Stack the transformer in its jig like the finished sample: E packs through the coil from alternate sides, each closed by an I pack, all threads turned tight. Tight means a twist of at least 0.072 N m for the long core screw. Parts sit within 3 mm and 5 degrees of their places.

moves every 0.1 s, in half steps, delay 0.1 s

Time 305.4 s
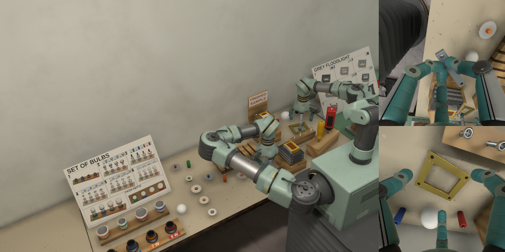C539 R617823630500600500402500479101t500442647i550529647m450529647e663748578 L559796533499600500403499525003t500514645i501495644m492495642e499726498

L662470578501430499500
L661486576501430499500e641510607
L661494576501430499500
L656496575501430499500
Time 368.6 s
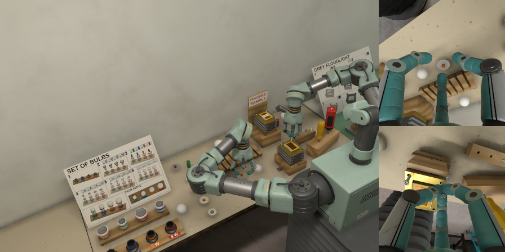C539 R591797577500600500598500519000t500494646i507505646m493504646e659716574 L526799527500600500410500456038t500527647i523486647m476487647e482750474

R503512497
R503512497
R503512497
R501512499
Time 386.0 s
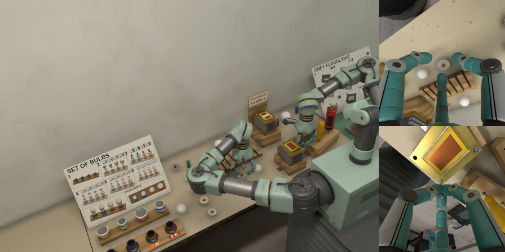C539 R601796559500600500575500566000t500492646i505503645m493504646e666712573 L526799527500600500410500456038t500527647i523486647m476487647e482750474

R497504506t499511494
R493504502
R489502498
R490502493501500501500
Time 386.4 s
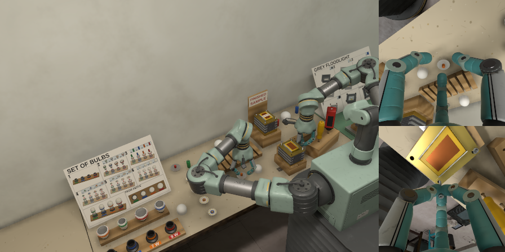C539 R601797560500600499575500566000t500492646i505503645m493504646e665713573 L526799527500600500410500456038t500527647i523486647m476487647e482750474

R492502490
R497502486
R502502486
R506502487
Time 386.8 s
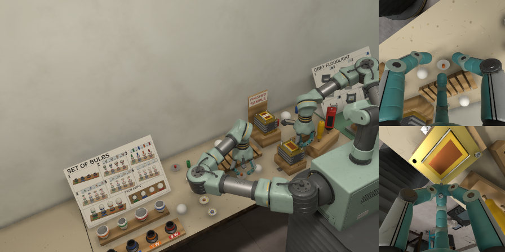C539 R599797558500600500575500566000t500492646i505502645m493504646e663713573 L526799527500600500410500456038t500527647i523487647m476487647e482750474

R511502488t499512493i489494492
R514502494
R515502498
R514502502
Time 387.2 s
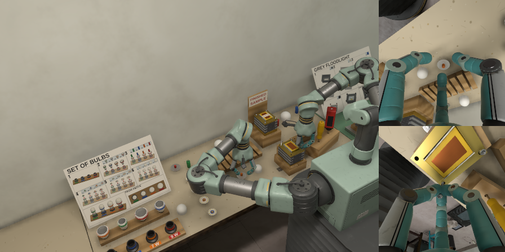C539 R600798557500600500575500566000t500492645i505503645m493504646e664713573 L526799527500600500410500456038t500527647i523486647m476487647e482750474

R513504506
R508504510
R503502511t499511494i489494494m515489489
R498500509
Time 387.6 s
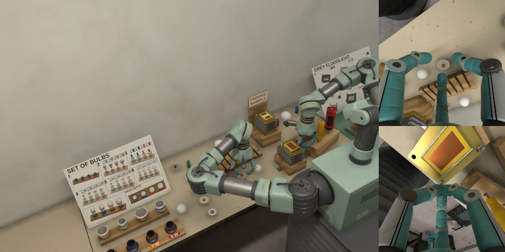C539 R602798559499600500575500566000t500492645i505503645m493504646e666714573 L526799527500600500410500456038t500527647i523486647m476487647e482750474

R493500505
R493502499
R495500493
hold
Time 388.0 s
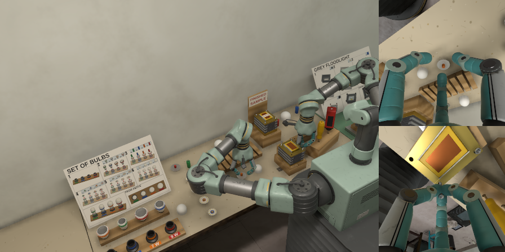C539 R601799559500600500575500566000t500492645i505503646m493504646e665714573 L526799527500600500410500456038t500527647i523486647m476487647e482750474

R501498493
Rt499511494i489493493
Rt499511494
Rt499512494
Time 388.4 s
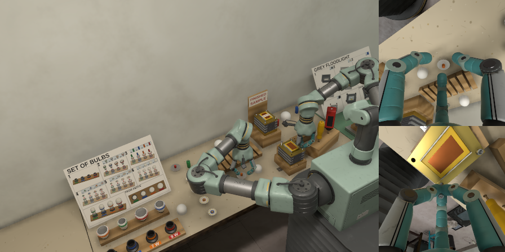C539 R600799559500600500575500566000t500492645i505503646m493504646e665714573 L526799527500600500410500456038t500527647i523487647m476487647e482750474

Rt499512494
Rt499512494i489494493
Rt499512493
R503504497
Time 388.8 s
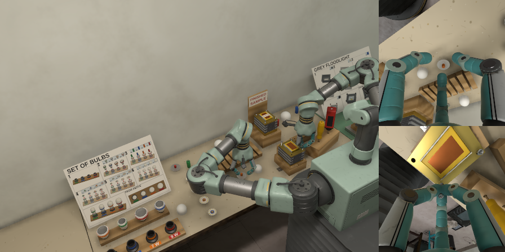C539 R600799559500600500575500566000t500492646i505503646m493504646e665714573 L526799527500600500410500456038t500527647i523486647m476487647e482750474

R501508499t499512493
R501512499t499512493
R501512499t499512493
R501512499t499512493
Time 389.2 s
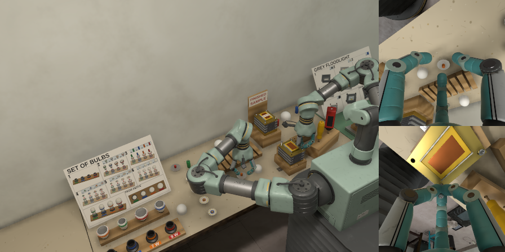C539 R600800559500600500575500566000t500492646i505503646m493504646e664715574 L526799527500600500410500456038t500527647i523486647m476487647e482750474

R501512499t499512493
Rt499512493
Rt499512493
Rt499512493
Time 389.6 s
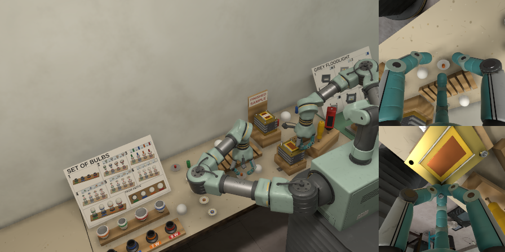C539 R600802559500600500575500566000t500492646i505503646m493504646e664716574 L526799527500600500410500456038t500527647i523486647m476487647e482750474

R503498497t499512493
Rt499512493
Rt499512493
Rt499507496i494496496m509493494
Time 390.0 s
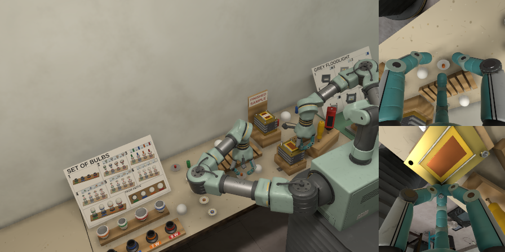C539 R600802558500600500575500566000t500492646i505503646m493504646e664716574 L526799527500600500410500456038t500527647i523486647m476487647e482750474

Rt500501500i499500500m501499500
Rt500499500i501501500m499501500
Rt500498500i502501500m498501500
Rt500496499i503502499m497501499
Rt500493500i508504500m494503500
Rt500492500i509505500m493504500
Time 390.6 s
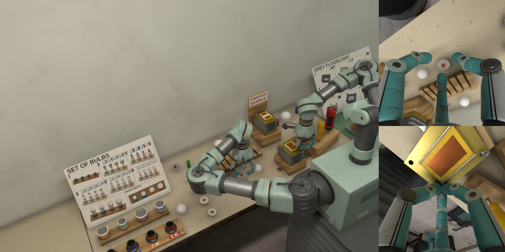C539 R600802558500600500575500566005t500488646i508505645m490505646e664716574 L526799527500600500410500456038t500527647i523486647m476487647e482750474

Rt500494501i507504501
hold
hold
hold
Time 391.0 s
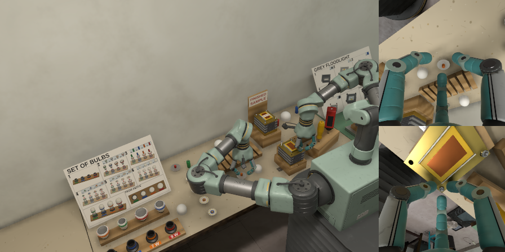C539 R600802558500600500575500566021t500481647i516509646m484509646e664716574 L526799527500600500410500456038t500527647i523486647m476487647e482750474

hold
R501492499
R501482499
R501472499
R501466499
R501468499
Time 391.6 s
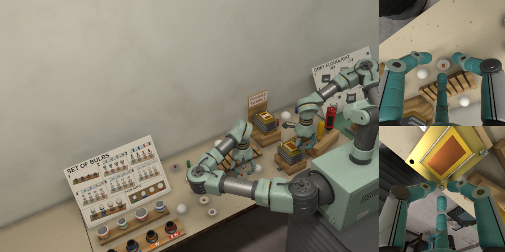C539 R600800558500600500575500566021t500481647i516509646m484509646e664714573 L526799527500600500410500456038t500527647i523487647m476487647e482750474

R501476499
hold
hold
hold
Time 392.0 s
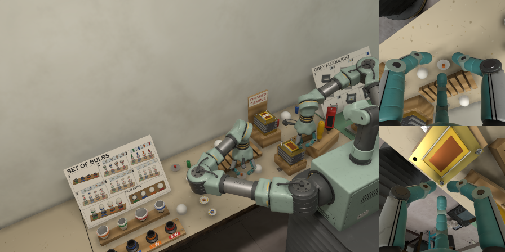C539 R600797558500600500575500566021t500481647i516509646m484509646e665713573 L526799527500600500410500456038t500527647i523487647m476487647e482750474

hold
R501488499
R501482499
R500480506
R497484519500498500500
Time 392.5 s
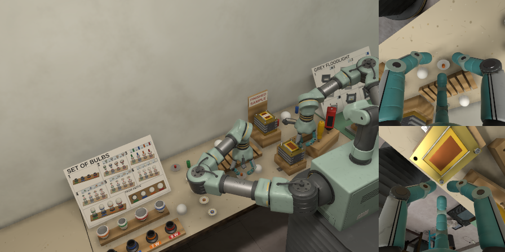C539 R600795559500600500575500566021t500481647i516509646m484509646e665712572 L526799527500600500410500456038t500527647i523486647m476487647e482750474

R491490551500494500500
R488496587500490500500
R491498622501484499500
R501498644501482499500
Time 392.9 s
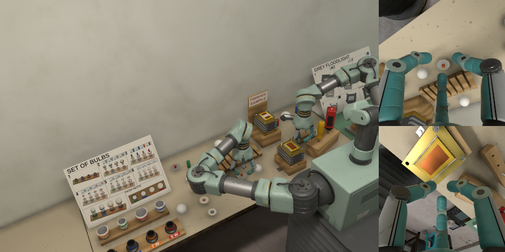C539 R598794572500600500572500570021t500481647i516509646m484509646e666712573 L526799527500600500410500456038t500527647i523486647m476487647e482750474

R522500650500478500500
R545506647500478500500
R573526637500478500500
R593548626503478500500
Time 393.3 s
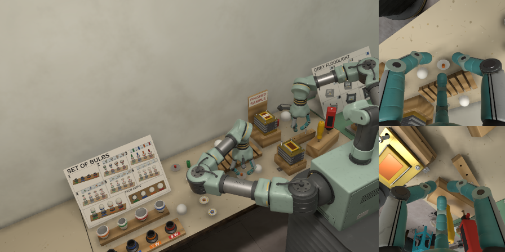C539 R603795591500600499564500576021t500481647i516509646m484509646e668715574 L526799527500600500410500456038t500527647i523486647m476487647e482750474

R595574606503480500500
R587590582503484500500
R562586554
R537568528500494500500
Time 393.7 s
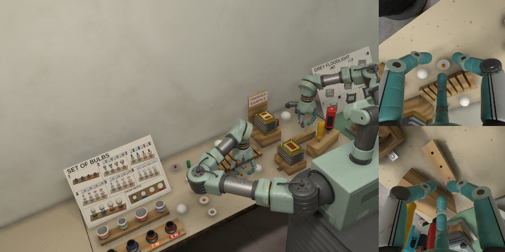C539 R616807606500600500557500582021t500481647i516509646m484509646e675724575 L527799527500600500410500456038t500527647i523486647m476487647e482750474

R517540511
hold
hold
hold
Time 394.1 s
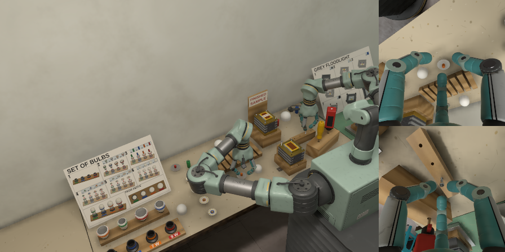C539 R618813608500600500556500583021t500481647i516509646m484509646e676727576 L526799527500600500410500456038t500527647i523487647m476487647e482750474

R500498497
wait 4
R500496497
hold
hold
R500510497
R500524497
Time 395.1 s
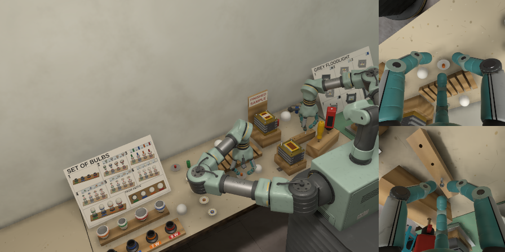C539 R618813608500600500556500583021t500481647i516509646m484509646e676727576 L526799527500600500410500456038t500527647i523486647m476487647e482750474

R500536497
R500538497
R501528499
R501516499
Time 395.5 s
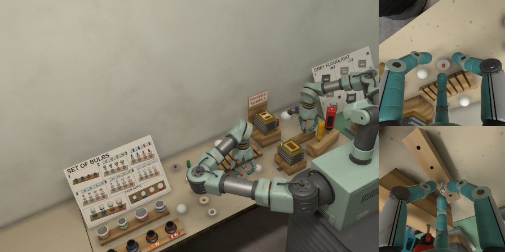C539 R618818608500600500556500583021t500481647i516509646m484509646e675731576 L526799527500600500410500456038t500527647i523486647m476487647e482750474

hold
hold
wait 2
Rt500505500i496498500m504498500
hold
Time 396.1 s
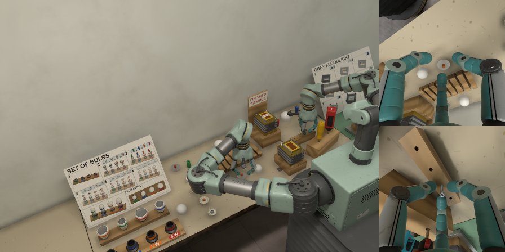C539 R618819608500600500556500583021t500481647i516509646m484509646e675732577 L526799527500600500410500456038t500527647i523486647m476487647e482750474

Rt500505500i496498500
Rt500505500i496498500m504498500
Rt500505500i496498500m504498500
Rt500505500i496498500
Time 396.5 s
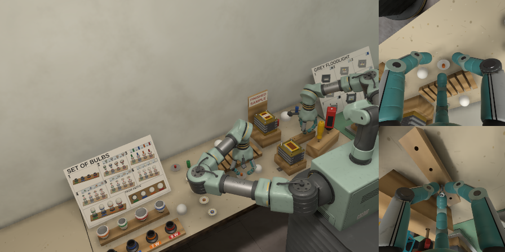C539 R618819608500600500556500583010t500488647i511506647m488507646e675732577 L526799527500600500410500456038t500527647i523486647m476487647e482750474

Rt500505500i496498500m504498500
Rt500505500i496497500m504498500
Ri496497500m504498500
Rt500503498i497498498m503498498
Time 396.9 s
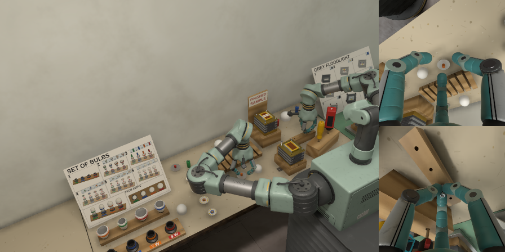C539 R618819608500600500556500583001t500493647i508505647m492505647e675731577 L526799527500600500410500456038t500527647i523486647m476487647e482750474

Rt500506496i493496495m507496495
Rt500507495i491495493m508495494
Ri492496495
Rt500505497
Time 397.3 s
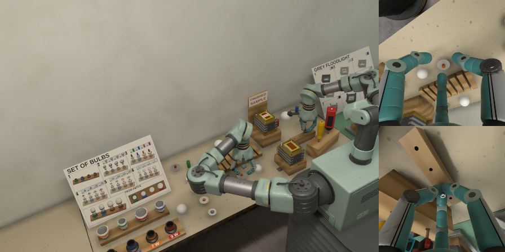C539 R618819608500600500556500583000t500494646i507504646m492504646e675732577 L526799527500600500410500456038t500527647i523486647m476487647e482750474

hold
hold
R500484497
R500468497
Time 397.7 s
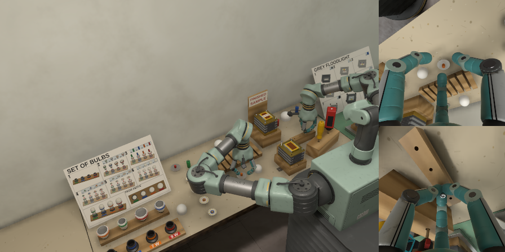C539 R618819608500600500556500583000t500494646i507504646m492504646e675731577 L526799527500600500410500456038t500527647i523486647m476487647e482750474

R500438497
R500410494
R491386481500498500500
R480374460500496500500e495420482
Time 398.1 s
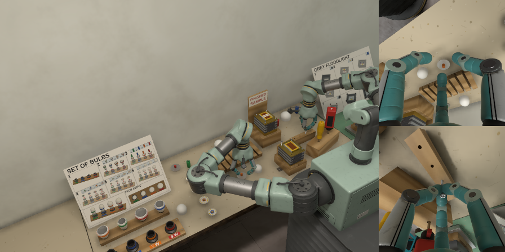C539 R618811607500600500556500583000t500494646i507504646m492504646e676725575 L526799527500600500410500456038t500527647i523486647m476487647e482750474

R458368424500490500500
R440372391500486500500
R424388363501482499500
R418412349501480499500
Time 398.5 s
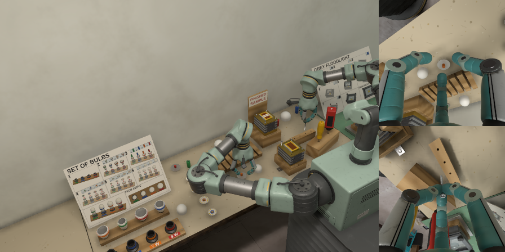C539 R611792597500600500552500585000t500494646i507504646m492504646e675712572 L527799527500600500410500456038t500527647i523486647m476487647e482750474

R415444341500478497500
R415470341499478499500
R415488341497478500500
R417496348499480501500
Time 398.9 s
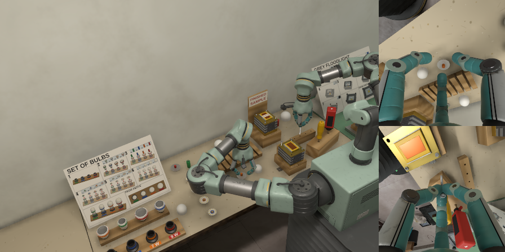C539 R598783574501600501542499591000t500494646i507504646m492504646e664705570 L526799527500600500410500456038t500527647i523487647m476487647e482750474

R430502369499484501500
R447510395499486501500
R467520432
R483526463i491497496m508497496
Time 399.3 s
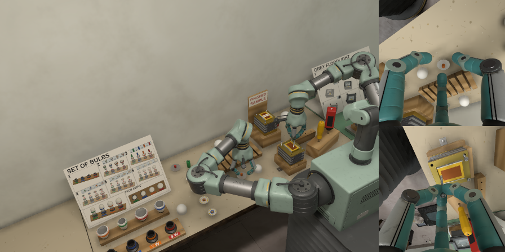C539 R587784554500600501534499594000t500494646i507504646m492504646e652704568 L526799527500600500410500456038t500527647i523486647m476487647e482750474

R494522483
hold
hold
hold
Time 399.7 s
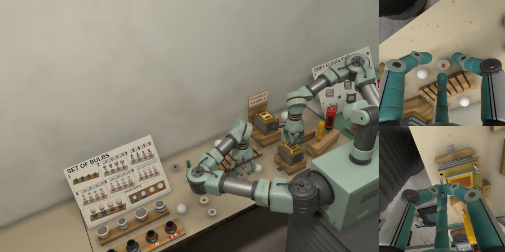C539 R586787551500600500533500594000t500494646i507504647m492505646e650706569 L526799527500600500410500456038t500527647i523486647m476487647e482750474

hold
R504498498
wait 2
R504500501
R503502503
R503506503
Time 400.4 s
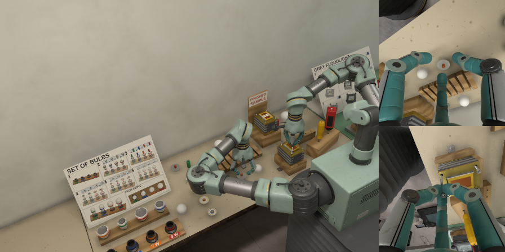C539 R586787551500600500533500595000t500494646i507504647m492505646e650706569 L526799527500600500410500456038t500527647i523486647m476487647e482750474

R503510500
R503512500
R503512497
R501510493t500504498i491496494
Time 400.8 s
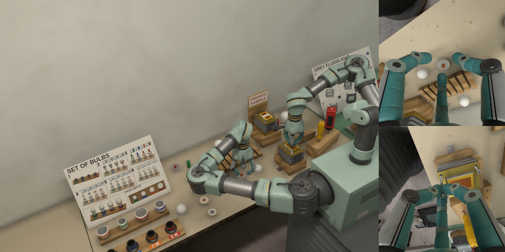C539 R586789552500600500533500594000t500494646i507504647m492505646e650707570 L526799527500600500410500456038t500527647i523486647m476487647e482750474

R501508490
R501506493
R501506496
R501508499
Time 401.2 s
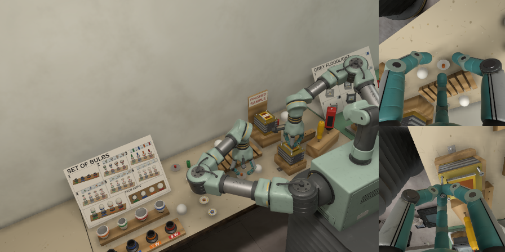C539 R586791551500600500533500594000t500494646i507504646m492505646e649708570 L526799527500600500410500456038t500527647i523487647m476487647e482750474

R503510500
R503512500
R503512500
R501512499
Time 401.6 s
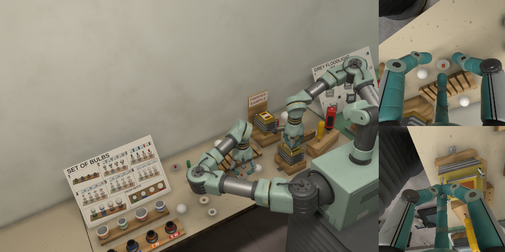C539 R586792551500600500533500594000t500494646i507504646m492505646e649710570 L526799527500600500410500456038t500527647i523487647m476487647e482750474

R503512497
R503514497
R503514497
R501514499
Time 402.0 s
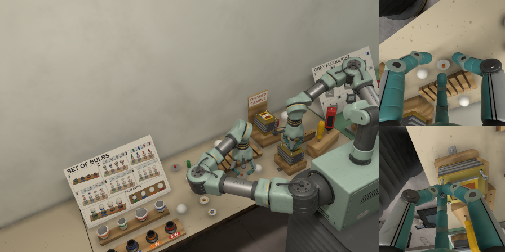C539 R586795551500600500533500595000t500494646i507504646m492505646e648711571 L526799527500600500410500456038t500527647i523486647m476487647e482750474

R503512500
R503512500i491497495m508495495
R503512500
R501512499
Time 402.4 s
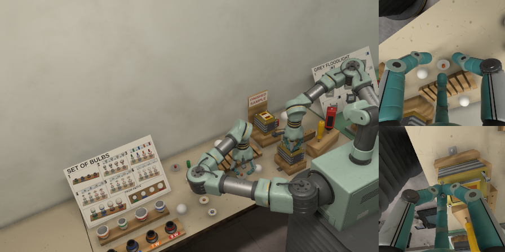C539 R586797551500600500533500594000t500494646i507504646m492504646e648712571 L526799527500600500410500456038t500527647i523486647m476487647e482750474

R501514499
R503498500
R504496498
hold
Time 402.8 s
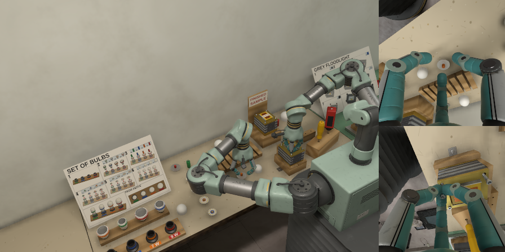C539 R586798551500600500533500595000t500494646i506504645m492504646e648713571 L526799527500600500410500456038t500527647i523487647m476487647e482750474

hold
hold
Ri492497496m509497496
hold
